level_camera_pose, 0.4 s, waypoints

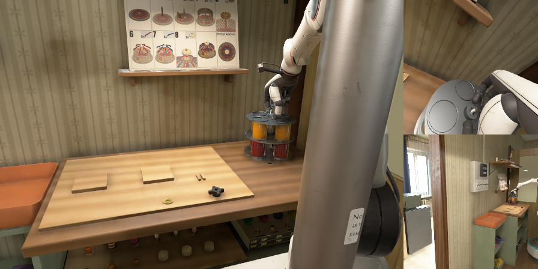R 280 284 1052, -1 100 0, -5 0 100, 25, tips 24 35 155, 23 101 156, 9 62 100, -14 57 86, -31 57 78. Base. Camera 443, 0 32 95, 100 -1 0
R570571513499600500495500600025t500500500i500500500m500500500r500500500l500500500 B500500500

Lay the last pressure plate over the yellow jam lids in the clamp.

R570570513499600500495500600026i500501500m500500504r500500507l500499505
